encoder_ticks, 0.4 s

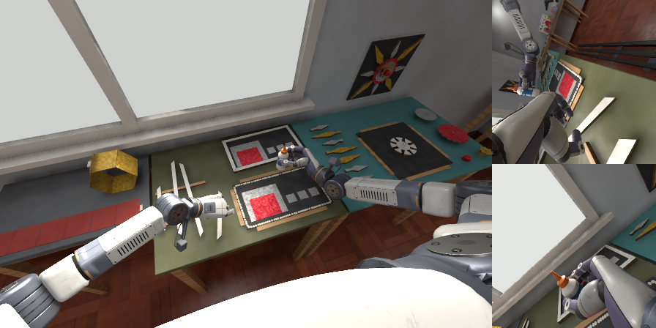R joints 26 64 -70 88 78 32 70, 559 -311 144, 52 83 -18, 85 -53 1, 29, tips 15 22 124, 20 66 125, 4 67 126, -13 68 121, -28 62 109. L joints 37 28 -74 92 61 -37 -60, 464 -27 31, 40 -13 -91, 24 97 -4, 15, tips 17 -26 106, 17 -68 107, 6 -43 74, -10 -40 66, -21 -39 60. Torso joints 800. Base. Camera 122 -23 725, 59 -19 -78, -30 -95 0
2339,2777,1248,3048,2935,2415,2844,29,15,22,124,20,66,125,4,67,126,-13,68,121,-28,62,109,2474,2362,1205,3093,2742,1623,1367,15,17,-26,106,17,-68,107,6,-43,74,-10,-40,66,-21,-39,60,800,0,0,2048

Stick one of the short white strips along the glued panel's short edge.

2339,2777,1248,3048,2934,2415,2843,14,16,50,115,20,50,120,4,57,122,-12,66,121,-28,62,109,2471,2338,1196,3032,2773,1651,1319,13,17,-28,106,17,-66,107,6,-44,73,-10,-40,66,-21,-39,60,800,0,0,2048
